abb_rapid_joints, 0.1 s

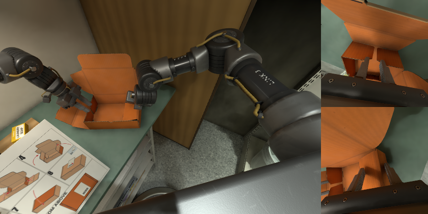R joints 87 8 -106 99 -60 -39 12, 577 -2 850, 55 20 -81, -18 -92 -35, 54. L joints 91 33 -108 73 -60 27 33, 596 227 857, -8 -42 -90, 98 -20 1, 29. Torso joints 701. Base. Camera 119 -19 1389, 59 -14 -79, -23 -97 0
T_ROB_R: MoveAbsJ [87.1,8.2,-106.1,99.0,-60.0,-38.8,11.7], vmax, fine, tool0;
T_ROB_R: g_MoveTo 53.6;
T_ROB_L: MoveAbsJ [90.6,32.9,-107.5,73.2,-59.6,27.2,33.3], vmax, fine, tool0;
T_ROB_L: g_MoveTo 28.9;
Set_torso [700.6];
Set_base [0.0,0.0,0.0];

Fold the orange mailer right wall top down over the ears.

T_ROB_R: MoveAbsJ [88.1,1.1,-107.5,91.2,-68.8,-33.5,13.0], vmax, fine, tool0;
T_ROB_R: g_MoveTo 47.9;
T_ROB_L: MoveAbsJ [89.9,32.1,-108.2,71.9,-59.4,27.2,32.9], vmax, fine, tool0;
T_ROB_L: g_MoveTo 31.6;
Set_torso [699.7];
